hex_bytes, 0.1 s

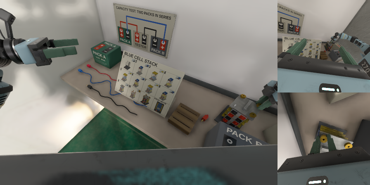R 620 488 339, 0 100 1, -34 1 -94, 22. L -208 180 351, 93 7 35, 36 -23 -90, 110. Base. Camera 634, 0 75 66, 100 0 0

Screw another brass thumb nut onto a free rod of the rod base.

8008008008017F6A9ED08800800800800800800000800800800
